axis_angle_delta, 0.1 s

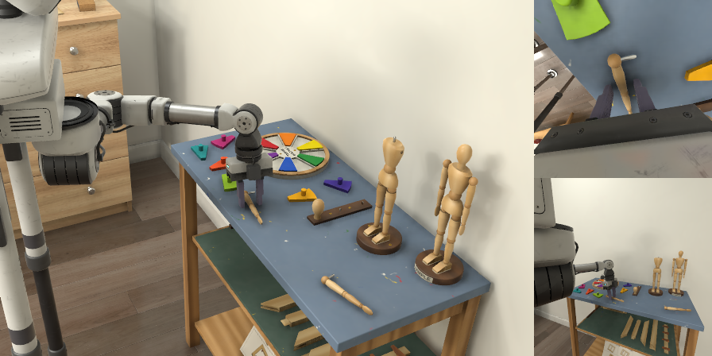R 655 192 16, 2 -16 -99, 99 13 0, 37. Base. Camera 360 -1217 993, 20 82 -53, 98 -21 4

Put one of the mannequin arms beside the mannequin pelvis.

position: 0.0 0.0 0.0; rotation: -0.79 0.26 -0.56 0.1; gripper: 0.3
